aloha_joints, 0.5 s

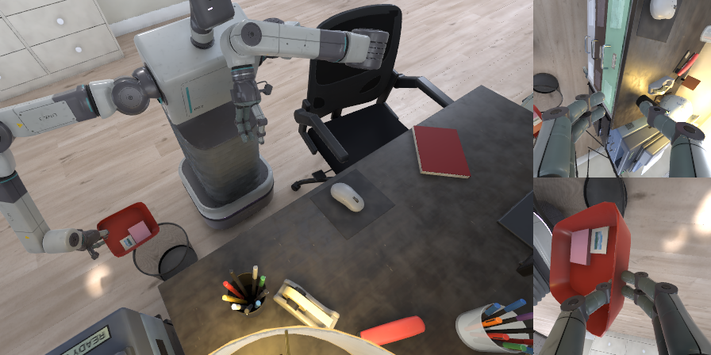R joints 49 102 -94 88 -67 47 -125, 191 -631 476, -37 13 -92, 9 -98 -17, 0, tips 0 -10 145, 12 6 146, -12 5 146. L joints 123 24 -67 123 -103 100 100, 472 -31 953, 55 -22 -81, 83 13 54, 47, tips 0 33 146, 12 -32 147, -12 -31 147. Torso joints 67. Camera 918 -262 1489, -49 29 -83, 55 83 -4
[2.150, 0.415, -1.166, 2.153, -1.806, 1.741, 1.747, 0.37, 0.000, 0.033, 0.146, 0.012, -0.032, 0.147, -0.012, -0.031, 0.147, 0.851, 1.786, -1.649, 1.542, -1.173, 0.823, -2.184, 0.00, 0.000, -0.010, 0.145, 0.012, 0.006, 0.146, -0.012, 0.005, 0.146, 0.067]

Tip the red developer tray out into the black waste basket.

[2.150, 0.413, -1.166, 2.152, -1.806, 1.741, 1.748, 0.38, 0.000, 0.034, 0.145, 0.012, -0.032, 0.147, -0.012, -0.032, 0.147, 0.833, 1.585, -1.352, 1.777, -2.038, 1.283, -1.320, 0.00, 0.000, 0.012, 0.133, 0.012, -0.011, 0.137, -0.012, -0.008, 0.140, 0.067]
